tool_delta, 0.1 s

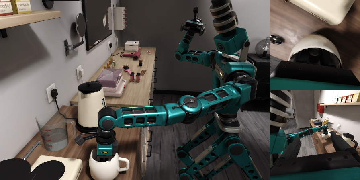R 302 162 1121, -36 7 -93, -92 -17 35, 94. L -122 575 565, -14 99 -5, -15 3 99, 34. Camera 609, 0 42 91, 100 0 0

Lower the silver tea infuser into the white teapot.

R500500500 L501500500500500500466
